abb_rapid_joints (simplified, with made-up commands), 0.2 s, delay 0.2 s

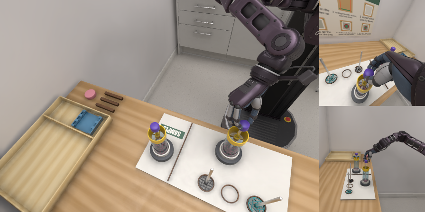R joints 119 44 -116 96 -113 69 -65, 614 -211 239, 31 27 -91, 64 -77 0, 20, tips 13 24 104, 20 55 106, 6 57 105, -9 36 47, -18 35 43. Torso joints 668. Base. Camera 896 -268 677, -46 -34 -82, -43 89 -12
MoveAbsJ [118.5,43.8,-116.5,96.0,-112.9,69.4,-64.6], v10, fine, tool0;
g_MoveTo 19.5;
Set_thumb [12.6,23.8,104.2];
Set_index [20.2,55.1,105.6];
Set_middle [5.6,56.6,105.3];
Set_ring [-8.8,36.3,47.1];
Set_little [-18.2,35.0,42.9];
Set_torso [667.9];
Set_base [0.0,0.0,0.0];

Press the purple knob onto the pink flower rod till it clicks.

MoveAbsJ [117.2,44.0,-116.9,96.6,-114.4,68.6,-63.3], v30, fine, tool0;
g_MoveTo 4.5;
Set_thumb [14.5,36.4,100.2];
Set_index [19.2,46.6,102.4];
Set_middle [5.6,53.4,104.5];
Set_ring [-9.1,35.8,46.5];
Set_little [-17.9,35.0,42.9];
Set_base [0.0,-0.2,0.0];
